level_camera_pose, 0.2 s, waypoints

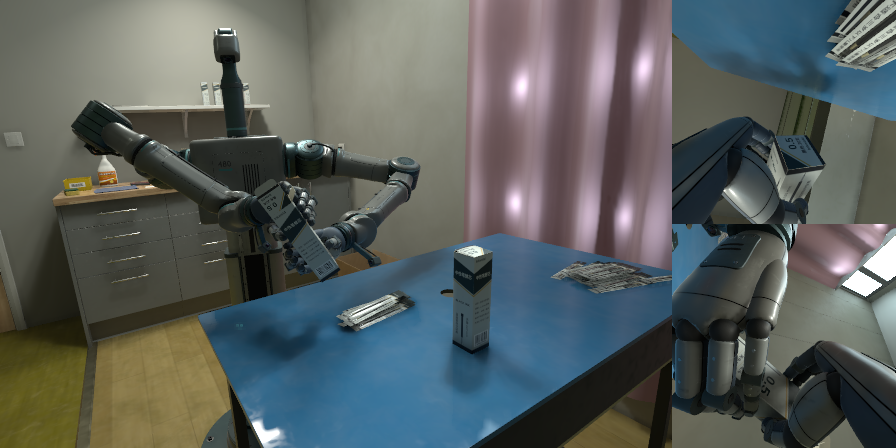R -76 151 637, 26 18 -95, 87 -47 15, 38, tips 16 18 122, 21 70 123, 4 70 123, -12 70 119, -28 69 108. L -53 210 649, -3 -37 -93, 87 -47 16, 53, tips 15 -12 122, 21 -79 123, 4 -81 123, -13 -82 120, -27 -82 106. Camera 357, -1 23 97, 100 6 0
R481538409526518405587453515038t500500500i500500500m500500500r500500500l500500500 L487553412497463407587453516053t500500500i500500500m500500500r500500500l500500500

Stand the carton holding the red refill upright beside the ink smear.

R481538409526518405587453515023t500509498i500496499m500497499r500499499 L487553413497463407587453516061t500505500i500493501m500494500r501494500l500493498
